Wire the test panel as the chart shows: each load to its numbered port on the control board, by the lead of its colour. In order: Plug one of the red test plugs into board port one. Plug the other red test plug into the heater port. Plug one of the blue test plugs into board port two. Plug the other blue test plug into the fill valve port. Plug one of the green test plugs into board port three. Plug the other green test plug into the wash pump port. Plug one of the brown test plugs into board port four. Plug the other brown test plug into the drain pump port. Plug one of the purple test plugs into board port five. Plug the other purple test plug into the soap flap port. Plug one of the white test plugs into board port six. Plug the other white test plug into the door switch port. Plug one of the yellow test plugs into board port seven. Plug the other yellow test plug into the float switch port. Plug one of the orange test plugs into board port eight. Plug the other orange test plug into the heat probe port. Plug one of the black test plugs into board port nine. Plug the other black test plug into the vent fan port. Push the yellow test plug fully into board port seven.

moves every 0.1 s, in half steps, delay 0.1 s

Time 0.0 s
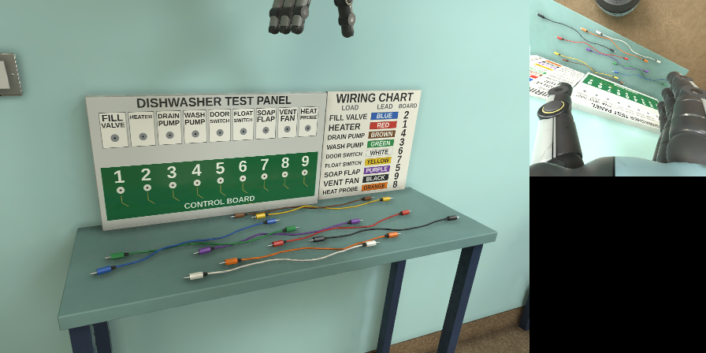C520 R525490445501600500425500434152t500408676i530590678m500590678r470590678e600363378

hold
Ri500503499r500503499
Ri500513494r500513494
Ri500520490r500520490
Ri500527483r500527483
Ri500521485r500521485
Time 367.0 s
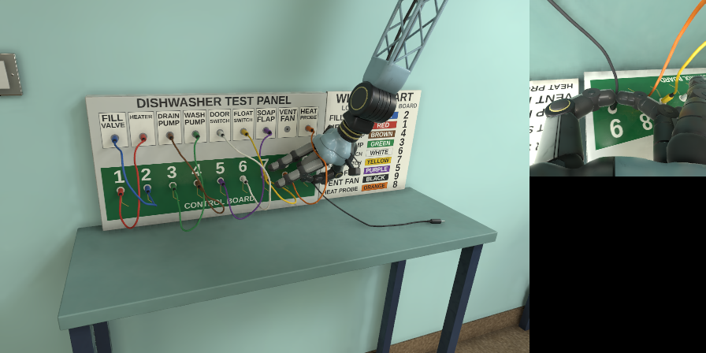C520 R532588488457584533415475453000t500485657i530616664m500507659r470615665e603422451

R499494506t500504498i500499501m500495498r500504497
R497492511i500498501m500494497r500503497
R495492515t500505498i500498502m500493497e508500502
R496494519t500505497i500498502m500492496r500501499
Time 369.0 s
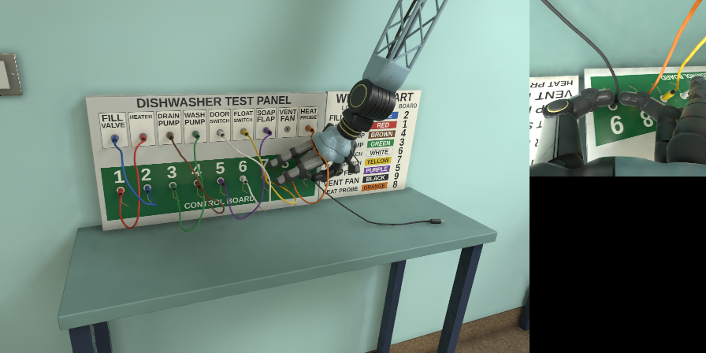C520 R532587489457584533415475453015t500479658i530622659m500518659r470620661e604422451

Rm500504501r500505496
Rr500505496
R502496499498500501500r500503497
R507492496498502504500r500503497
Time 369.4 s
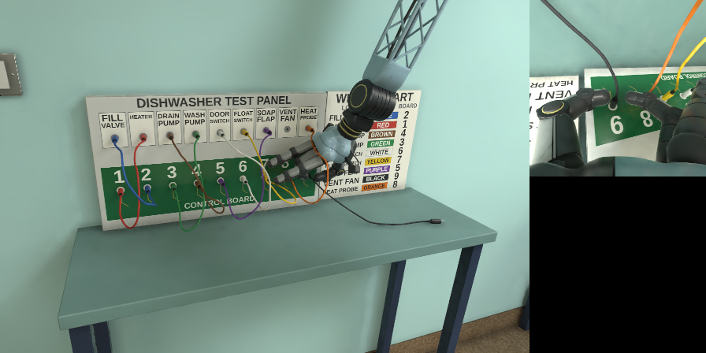C520 R532587489457584533415475453023t500476657i530625657m500522660r470623658e605422451

R521488496497504507500r500501499
R536486496495506510500
R559484503492506514500e610506513
R585484510492506517500e631508509
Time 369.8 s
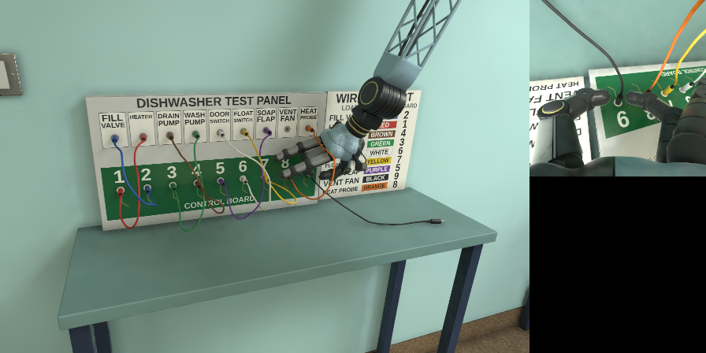C520 R539584489453582532415468458023t500476658i530625657m500522660r470625657e619422453

R605486521492506514500e639508502
R614492527495504510500e639512495
R620498533496504509500e631514491
R627502533497508507500e624514483
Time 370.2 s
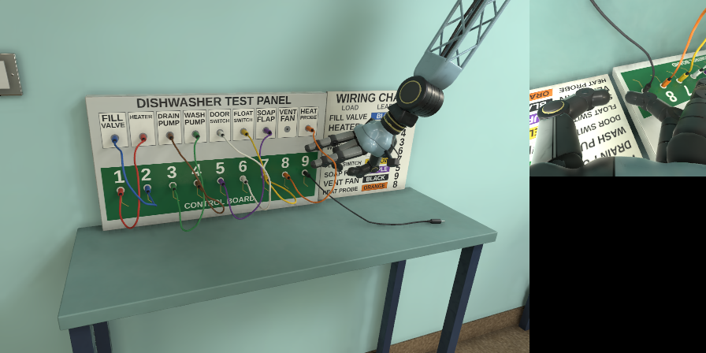C520 R562582494448580530417459462023t500476658i530625657m500522660r470624657e645423452

R626504527497518502500e593502479
R613508511496534498500e522478482
R591510497496546493500e449458490
R562512487494552490500
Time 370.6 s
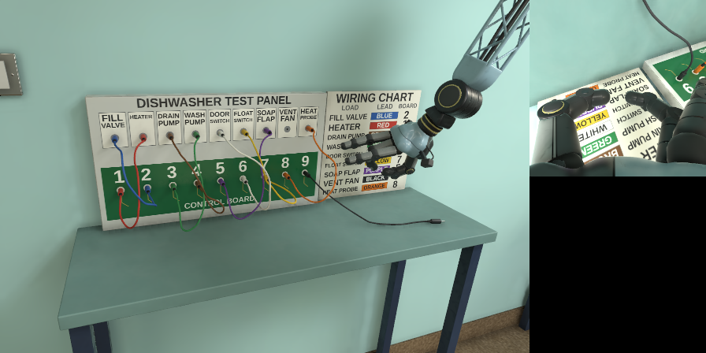C520 R585583497455581539411459482023t500476658i530625657m500522660r470624657e653420449

R546512483495552489500
R539510480495552489500
R539512475493558488500
R540512473490564488500
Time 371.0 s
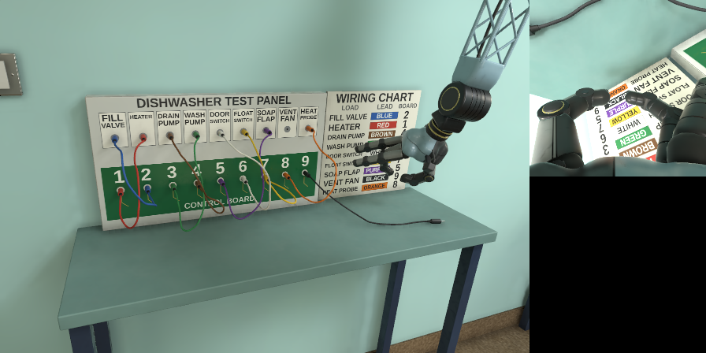C520 R596586494477585547409464520023t500476658i530625657m500522660r470624657e632414448

R540514470487566487500e368486489
R541514467485570488500e374490485
R541514467485572491500
R539514468486570492500
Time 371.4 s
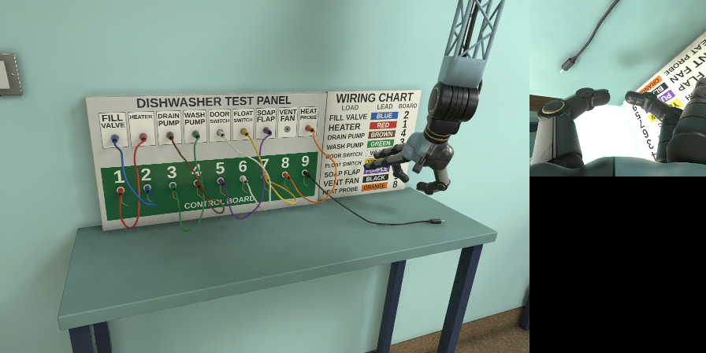C520 R605589488502590544424473559023t500476658i530625657m500522660r470624657e615412447

R537514469485566495500
R536514470485564498500
R533514474487558499500
R526514477488550500500
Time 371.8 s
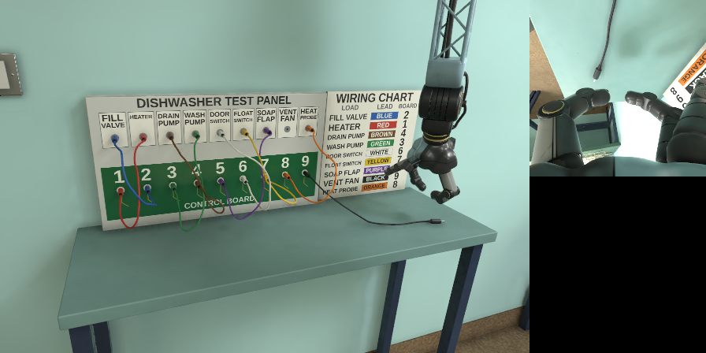C520 R614592482521594528460482590023t500476658i530625657m500522660r470624657e596413444

R522516479489544502500
R519514486491536501500
R514516489494528502500
R507512493497520499500
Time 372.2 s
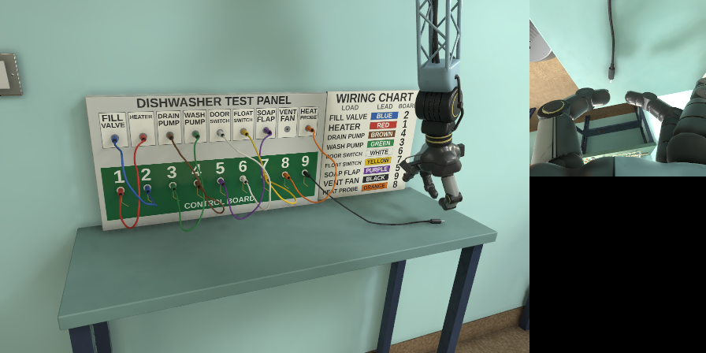C520 R619596477526596513491489599023t500476658i530625657m500522660r470624657e572421439

R508512495
R502506499499504498500
hold
R499500498500500500500
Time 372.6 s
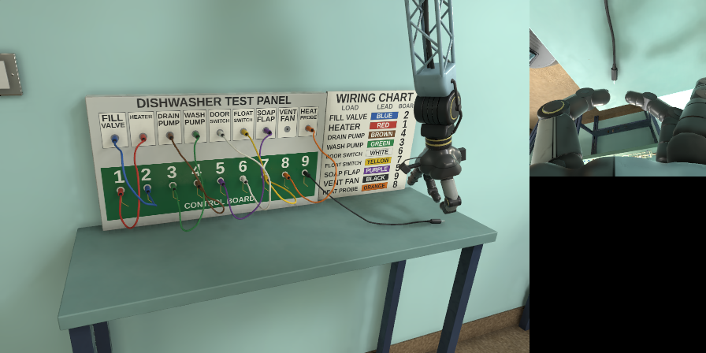C520 R620598476527596511496490599023t500476658i530625657m500522660r470624657e567425438

hold
hold
R496510500498500494500
R490518499497500488500e393566461
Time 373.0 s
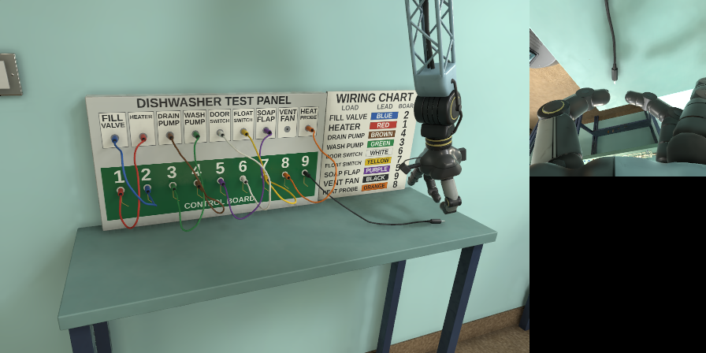C520 R620598476527596511496490599023t500476658i530625657m500522660r470624657e567425438

R486524500498500482500e369592446
R488524500500500481500e370602436
R490526499499498479500e382608433
R490528499499498479500e398610432
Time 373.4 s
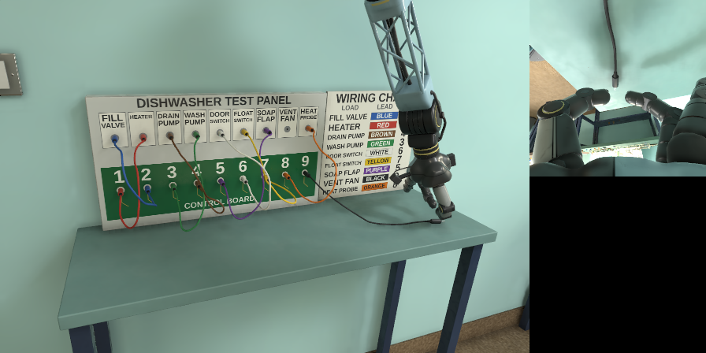C520 R618603476540591509495492600023t500476658i530625657m500522660r470624657e538447425

R488532500499500479500e409614430
R493532500499500484500
R496526500
R500520500501498497500t500503500m500497500
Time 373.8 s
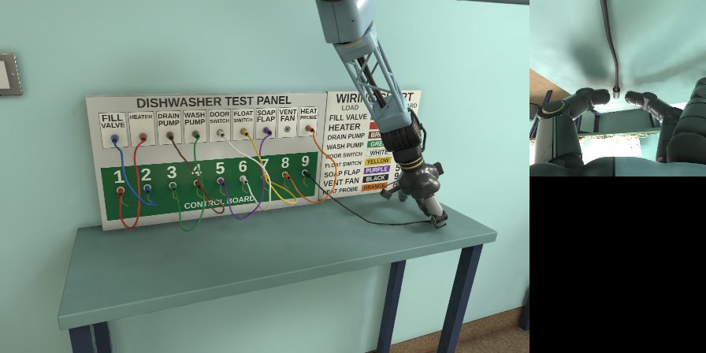C520 R617609476550586509494493600023t500476658i530625657m500522660r470624657e525465415

R502514499t500505500m500495500
R499510498m500495500
Rt500503501m500495500
R499508503m500495500
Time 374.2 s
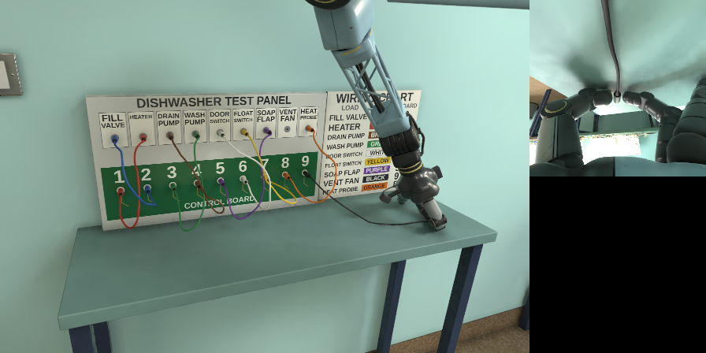C520 R617610476550586509493493600013t500480656i530626656m500517660r470624657e525466415

Rt500502502m500495500
Rm500495500
Rt500503501m500495500
Rt500500501m500497498
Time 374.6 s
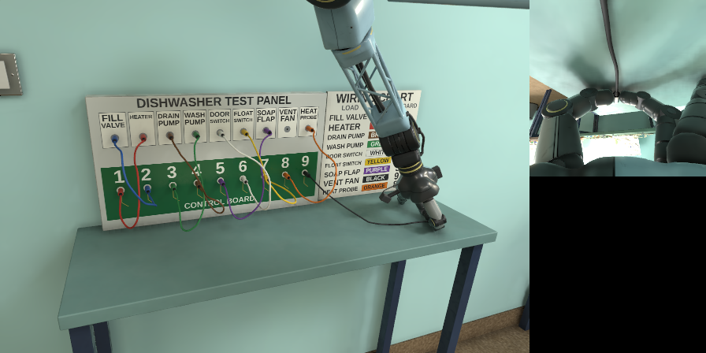C520 R617610476550586509493493600007t500482657i530626656m500512661r470624657e525466415

Rt500501500i500497502m500496497r500497503
Rt500502500i500496503m500494497r500495504
Ri500495505m500495498
R500504500i500495505
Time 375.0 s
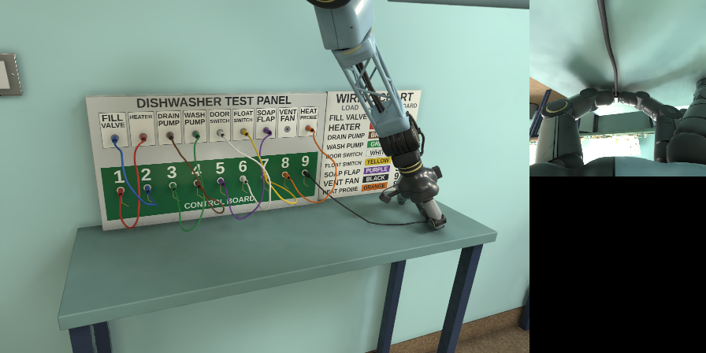C520 R617610476550586509493493600006t500482656i530624657m500511660r470620661e525466415

R500500500t500503500i500494505r500497502
R502490499i500496504
R502478499
R502462499t500504498i500496503m500494497r500499501
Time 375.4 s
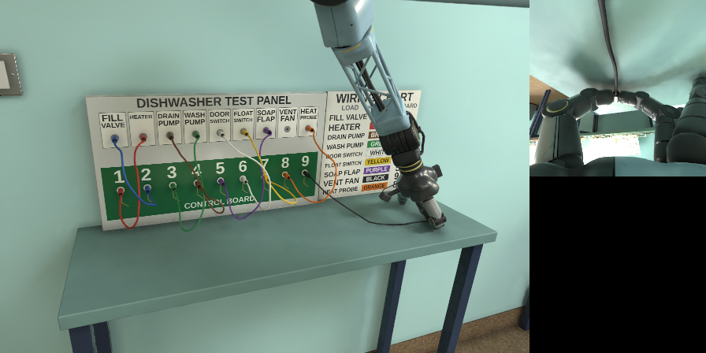C520 R617608476550586509493493600006t500482658i530620661m500511660r470617663e525464415

R500448500r500497502
R500450500t500505498i500495503m500493497r500495504e492474479
R500472500t500506497i500493505m500492496r500494505e488492481
R500492500i500492505m500491496r500494504e496504493
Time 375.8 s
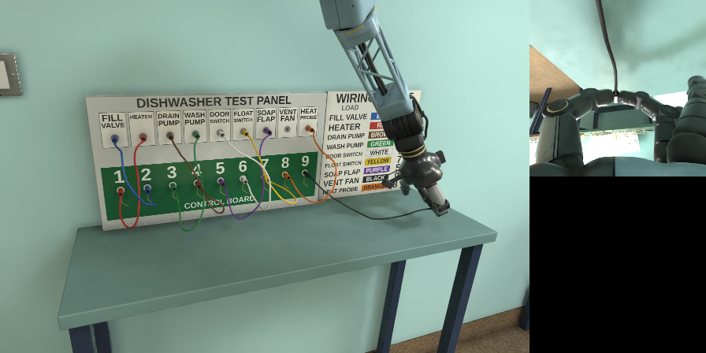C520 R617599476550586509493493600005t500482658i530614665m500511660r470613666e524458412

Rt500507496i500493505m500490495r500494504e500504500
Ri500493505m500489494r500495503
Rt500508496i500493504r500494504
Ri500493504m500488493r500494503
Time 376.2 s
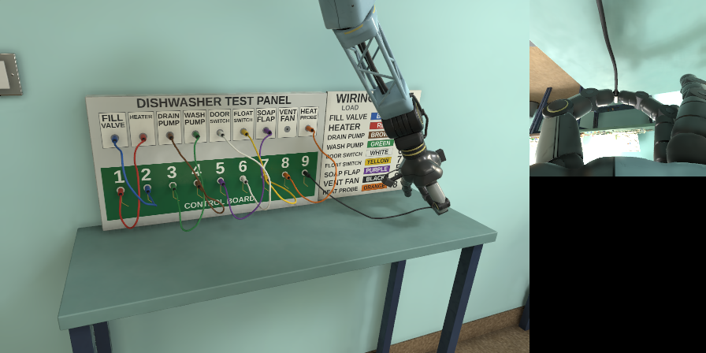C520 R617599476550586509493493600005t500482658i530605671m500511660r470606671e524458411

Rt500509495i500494503m500487493r500494503
R498498497i500494503r500495502
R493496493500496500500i500494503r500494503
R486488485500488500500
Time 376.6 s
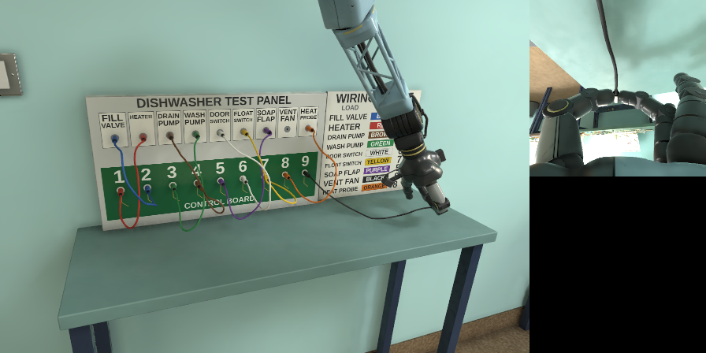C520 R616599476550586510492493599005t500482658i530598675m500511661r470599674e524458411

R477476474500478500500
R466468465500470500500
R461464456500466500500t500511494i500499500m500484491r500499500
R460462455498464501500t500512492m500482489
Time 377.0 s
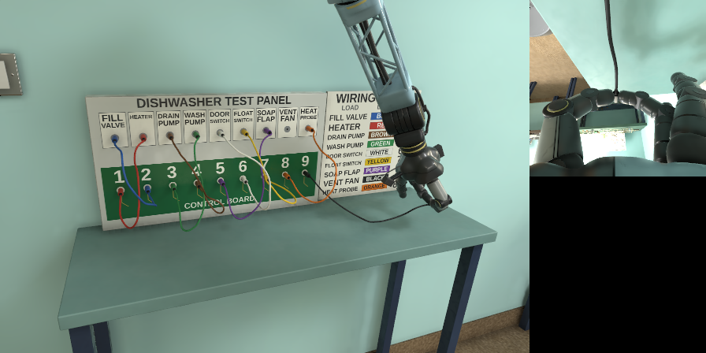C520 R610593469547586520472493596005t500482658i530595676m500511661r470595676e527441407

R460460455498464501500
R458460453498462501500t500513492i500502499m500480488r500502499
R453460452498462501500t500514491i500504499m500479487r500504499
R447454450499458503500i500504498r500504498e550410482
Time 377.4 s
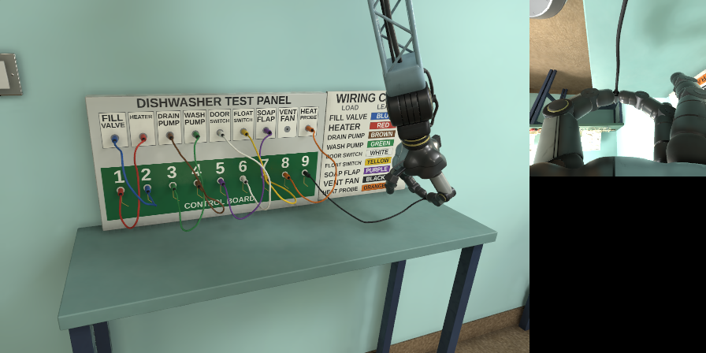C520 R600584459539587531447494584005t500483658i530597675m500511661r470597675e538419406

R435444446499446503500t500515491i500503499m500478486r500503499
R419436447497438502500t500515490
R410432458497434502500t500516490m500477485
R403432474497434502500
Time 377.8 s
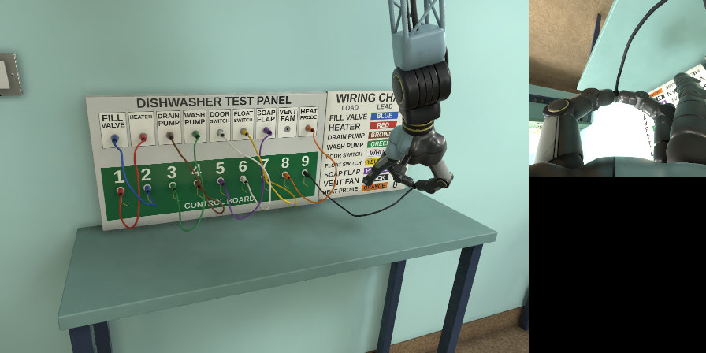C520 R584571449521588543416494554005t500483658i530600674m500511661r470600674e547399396

R400432492497434502500t500516489i500499500m500475483r500498500
R397434508497436502500
R396436523499440503500t500517488i500498501m500474482r500498501
R399442538499444503500
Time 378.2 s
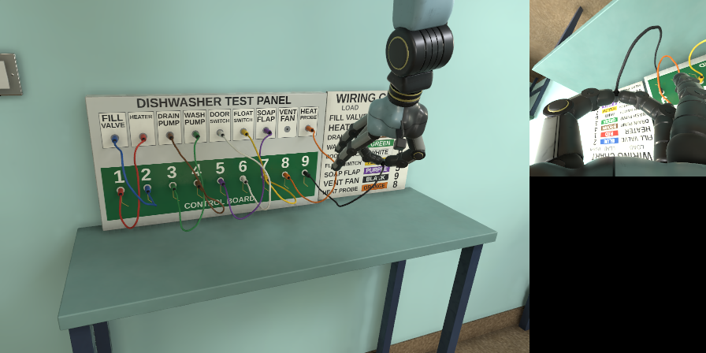C520 R562558449499589546401493510005t500483658i530599674m500511661r470598674e558385386

R402446555497450502500t500518488i500497501m500473481r500498501
R407452566497454502500
R412456574498458501500i500497501r500497501
R416464577498462501500
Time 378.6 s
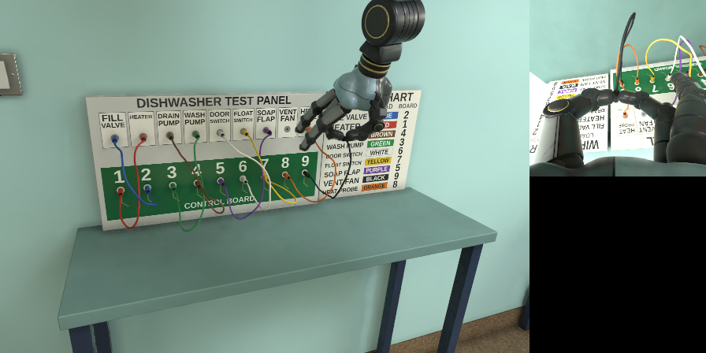C520 R541547461483589542403493476005t500483658i530596676m500511661r470596676e570379390

R421478573498468501500
R428494569498472501500
R440514559498478504500
R454528548498484504500
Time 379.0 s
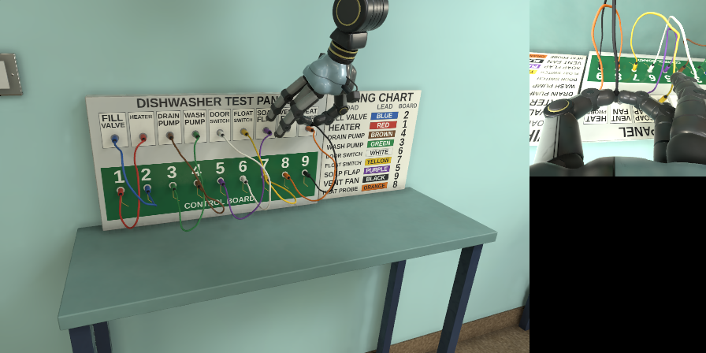C520 R525546475475590536411492456005t500483658i530595676m500511661r470595676e576383403

R472538534499492503500
R483540522
R491530513t500516489m500475483
R498518508500500500500t500513491i500497501m500480488r500497501
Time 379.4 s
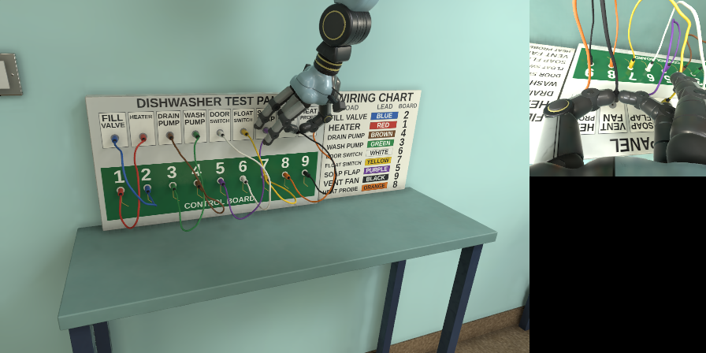C520 R520553480472590535412491453005t500483658i530595676m500511661r470595676e574389411

Rt500510494i500495502m500485492r500495502
Rt500509494i500498501m500486492r500498501
Ri500501500r500501500
hold
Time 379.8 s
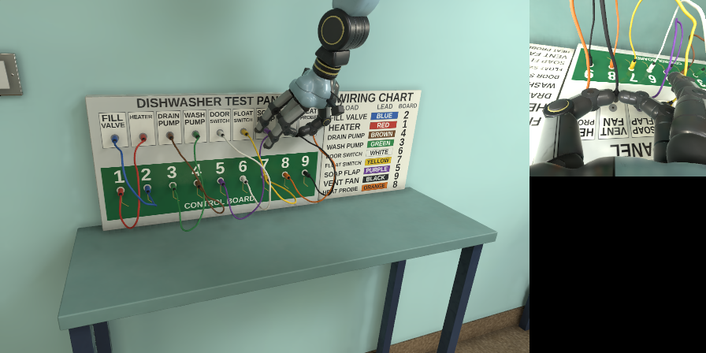C520 R520554480473590535412491453005t500483658i530592677m500511662r470592677e574390412

R501500502501500502500
R500498507504500502500
R500496512507500503500
R500496514507500503500
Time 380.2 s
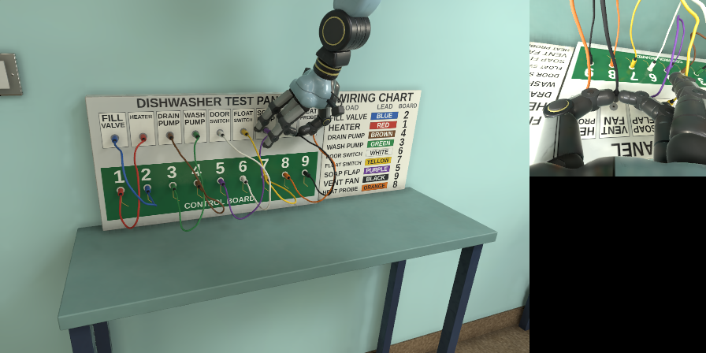C520 R520553482471588537413491452005t500483658i530594677m500511662r470594677e573390411

R498498515
R497500514501500502500
R495502510
R494502509
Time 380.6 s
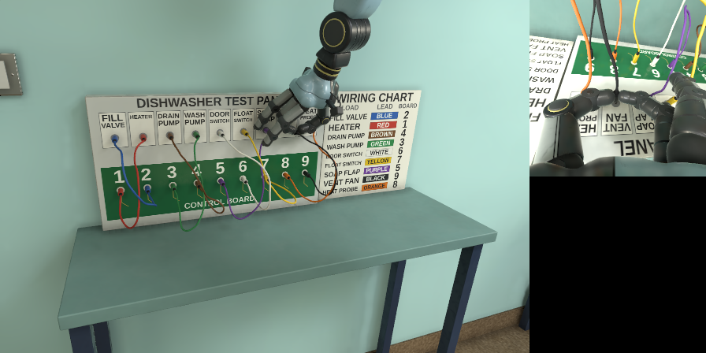C520 R520553484470587538413491452005t500483658i530594677m500511662r470594677e573391413

R495500508
R495498508
R494498509
R490498511t500511493i500501499m500483490r500501500
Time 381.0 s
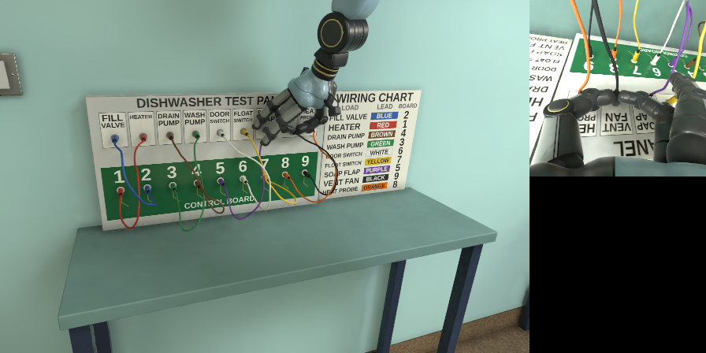C520 R519553486470588538413491452005t500483658i530594677m500511662r470594677e573392413

R489498512t500513492m500481488
R490498511t500514491m500478486
R493498511t500516490m500476484
Rt500517489m500473482
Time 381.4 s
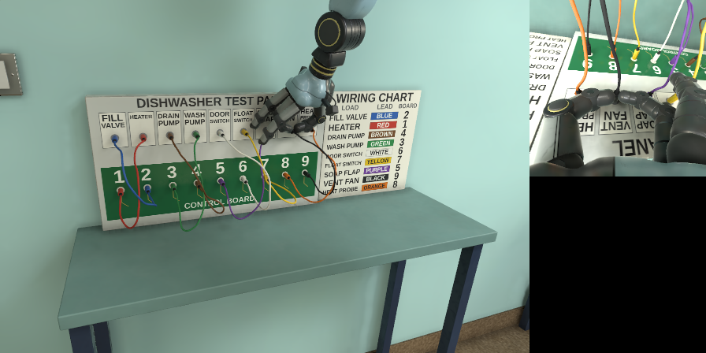C520 R518553487470588538412491453005t500483658i530594676m500511662r470595677e573392414

Rt500517488m500472480
hold
Rt500517489
Rt500512493m500479487
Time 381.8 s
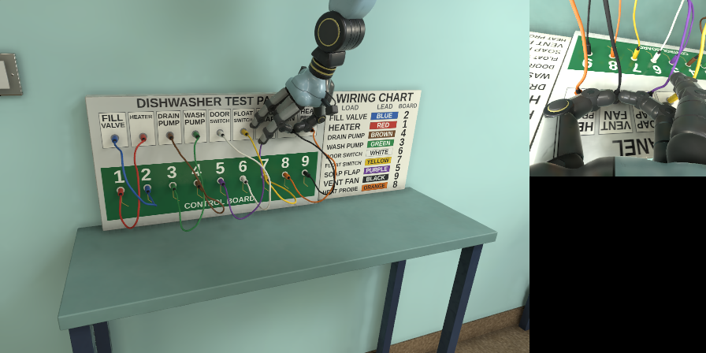C520 R518553487470588538412491453005t500484657i530594676m500512662r470595677e573392414

R496500505t500504498m500493497
R497500502t500499500m500500501
R499502498m500501500
R500504493t500499500
R505508485503500501500t500499500m500502500
